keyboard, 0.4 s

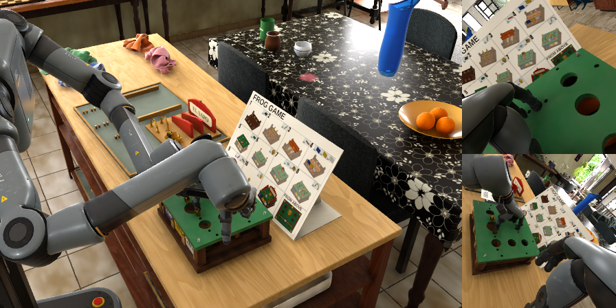R 0 701 729, -1 100 0, 29 0 96, 73, tips 17 2 126, 28 91 125, 6 92 125, -13 40 67. L -65 873 1003, 1 100 1, -80 1 -60, 46, tips 17 -4 124, 27 -89 125, 6 -45 63, -14 -43 56. Base. Camera 983, 0 58 82, 100 1 0

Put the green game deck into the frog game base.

R> x27 thumb 0 10 0 index -1 -14 0 middle 0 -14 0 L> r33 w4 z5 thumb 1 5 0 index 1 -4 0 middle 0 2 8 ring 0 3 7
